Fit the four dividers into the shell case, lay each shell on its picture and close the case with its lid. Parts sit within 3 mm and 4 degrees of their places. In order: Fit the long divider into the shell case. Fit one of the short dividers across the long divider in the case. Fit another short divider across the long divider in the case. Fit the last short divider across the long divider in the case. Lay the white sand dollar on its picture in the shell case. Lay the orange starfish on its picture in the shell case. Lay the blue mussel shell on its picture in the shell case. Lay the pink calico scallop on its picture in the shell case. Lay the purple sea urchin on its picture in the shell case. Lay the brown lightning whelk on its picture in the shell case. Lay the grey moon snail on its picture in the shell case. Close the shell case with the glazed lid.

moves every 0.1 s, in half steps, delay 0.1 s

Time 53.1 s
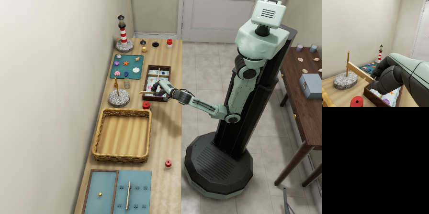C552 R492838551446581523482462591000t520545648i531565649m508565649r487552568e609846505

R516520598487526473500
R514522593485524472500
R512524589485522472500
R511526585484520470500
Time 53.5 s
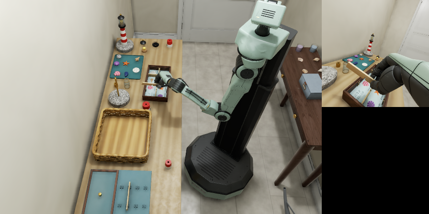C552 R496843569464591522491474596000t520545648i531565649m508565649r487552568e593844510

R509526582482520471500t500512497
R511526581483520473500
R510530579483518473500
R510536579483518473500
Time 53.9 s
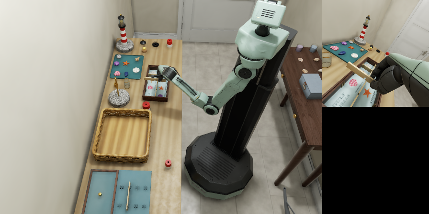C552 R499849587487598512502488599000t519546649i531565649m508565649r487552568e578838521

R509542562488514479500
R504546533495508489500
R502538508
R502520499500500500500
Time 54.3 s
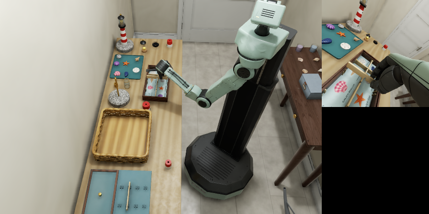C552 R501859598501600504509496599000t519546649i531565649m508565650r487552568e573835526

R501506497
hold
hold
hold
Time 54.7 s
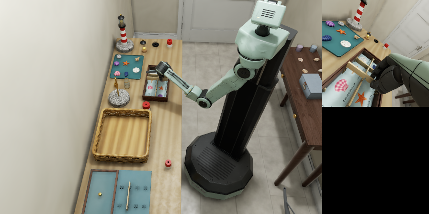C552 R502860598501600504509496599000t519546649i531565649m508565650r487552568e573835526

R500500500500500504500
R500500500499498507500
R500504500499498507500
R502510499499500507500
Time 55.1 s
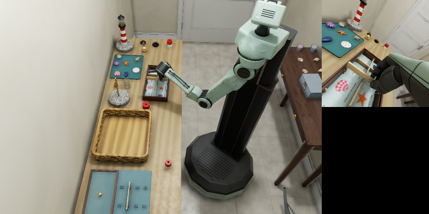C552 R501861598497600504508497600000t519546649i531565649m508565650r487552568e575836526

R502516499500500504500
R503516501502500504500
R504510500
R506504499
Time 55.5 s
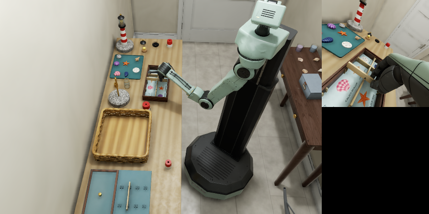C552 R502864598494600504509497600000t519546649i531565649m508565650r487552568e577837525

R504502500
R502502499
R499504498498500496500
R497508499499500494500
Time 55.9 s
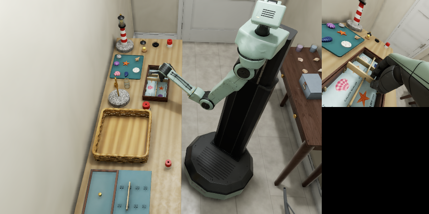C552 R502864598494600504509497600000t519546649i531565649m508565650r487552568e577837525

R496512502499500494500
R496514500500500496500
R497508499
R500502500
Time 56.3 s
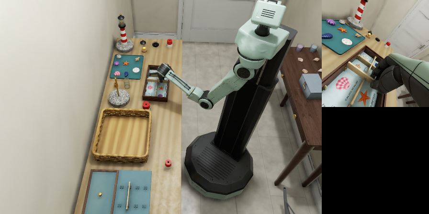C552 R502867598499600503508497600000t519546649i531565649m508565650r487552568e576837525

hold
hold
R500512500499500498500
R498522501
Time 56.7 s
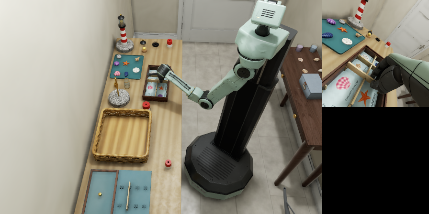C552 R502868598499600503508497600000t519546649i531565649m508565650r487552568e576837525

R498522501
R499518498
R499514498
R500510500t501512496i499495499m500494498
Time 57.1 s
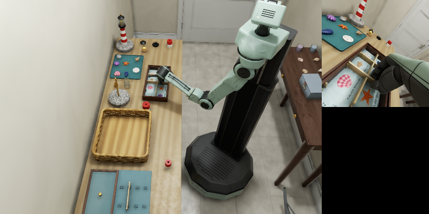C552 R501872598499600503508497600000t519546649i531565649m508565650r487552568e576837524

hold
hold
hold
Rt501509497i499496499m499496498
Rt500503499i500499499m500499499
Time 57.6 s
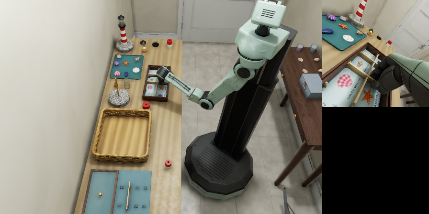C552 R501872598499600503508497600001t519545649i530565650m508565650r487552568e576837524

Rt500499500i500501500m500501500
hold
Ri500501500m500501500
Rt500499500i500501500m500501500
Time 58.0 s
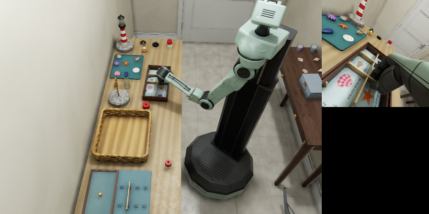C552 R501872598499600503508497600004t519544649i531567650m508567650r487552568e576837524

R500500500t500497500i500503500m500503500
Rt500493500i500507500m500507500r500498503
Rt501495500r500497507
Rt501498500i500504500r500497508
Rr500499507
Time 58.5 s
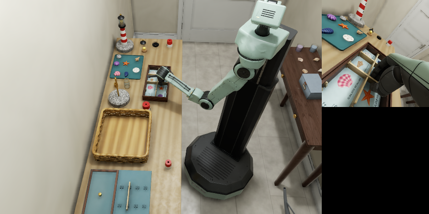C552 R501872598499600503508497600016t519538649i531574650m508573650r487549574e576837524

Rr500500505
R500496500r500500503
R500476500
R499452494501498502500r500500501
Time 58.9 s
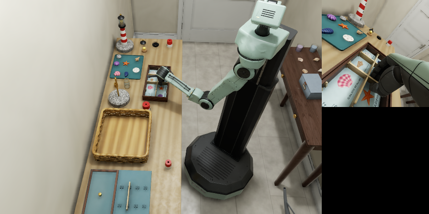C552 R501870598499600503508497600016t520539649i531574650m508574650r487549579e576837525

R495442469507492510500
R491444442513486518500
R492454425517484523500
R490464416519482527500
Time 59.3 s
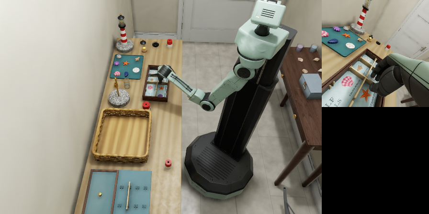C552 R500859590489599510502490600016t520539649i531574650m508574650r487549579e583840518

R488472415517480527500
R488472415517480527500
R487472414517480527500
R485474410517478527500
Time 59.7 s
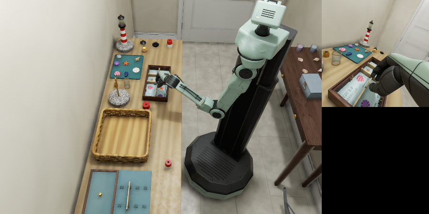C552 R496851572467592520491476597016t520539649i531574650m508574650r487549579e598845508

R485476406515476528500
R484478402513476527500
R482480398512474525500
R480484395511472524500
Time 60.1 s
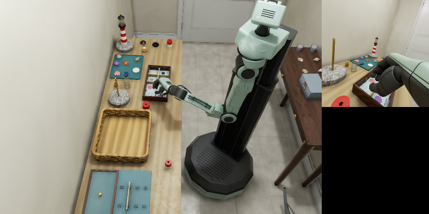C552 R492845551446581523481462590016t520539649i531574650m508574650r487549579e613846504

R479488393509472520500
R478490394507472519500
R478490394506470517500
R478492394504470514500
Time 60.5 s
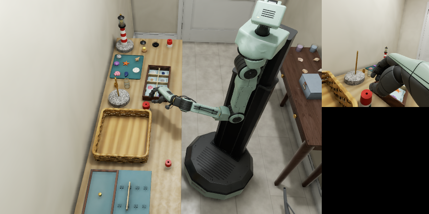C552 R486841524429569514468451581016t520539649i531574650m508574650r487549579e620845505

R478494394504472509500
R478496394503472507500
R477496392503470505500
R478496394503472503500
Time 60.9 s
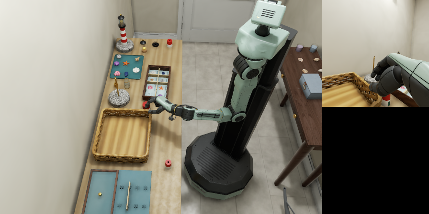C552 R481839501424565501456446572016t520539649i531574650m508574650r487549579e618846506

R478498394503472501500
R477500392504474498500
R477500392505474496500
R475502393505474491500
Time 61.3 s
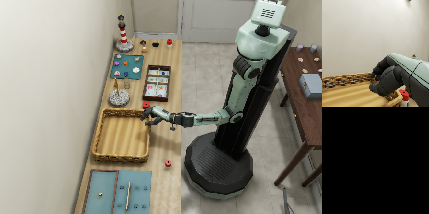C552 R476839477425566489443444560016t520539649i531574650m508574650r487549579e611846504

R475502393506476489500
R474504391507476486500
R474506391508476483500
R473506394510478482500
